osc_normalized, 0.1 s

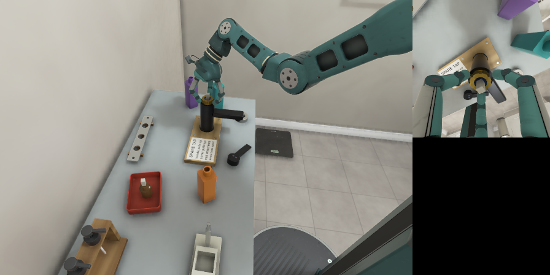R 592 -5 171, 1 -1 -100, -43 -90 1, 50, tips 0 -33 152, 29 17 152, -29 16 152. Base. Camera 90 520 713, 48 -50 -72, -71 -71 1

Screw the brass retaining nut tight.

[0.006, 0.001, -0.005, -0.001, -0.003, 0.327, 0.42, 0.000, 0.010, 0.000, -0.009, -0.004, 0.000, 0.010, -0.005, 0.000, 0.000, 0.000, 0.000]
